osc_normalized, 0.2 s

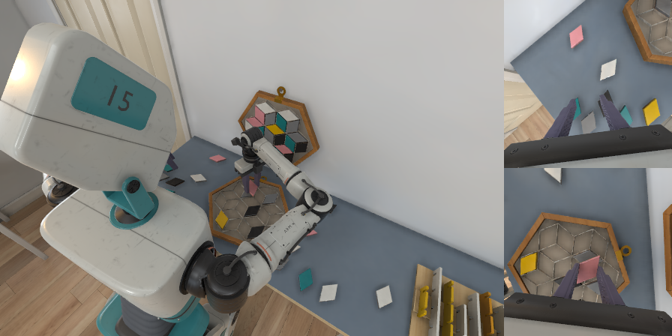R 479 -84 81, 0 0 -100, 91 -42 0, 43. L 444 303 82, 19 -15 -97, -61 -79 0, 58. Base. Camera -75 -358 834, 62 31 -72, 45 -89 0

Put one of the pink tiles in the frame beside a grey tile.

[0.003, 0.240, -0.048, 0.000, 0.000, 0.000, 0.48, 0.053, 0.213, -0.080, -0.012, 0.004, 0.048, 0.10, 0.000, 0.000, 0.000]
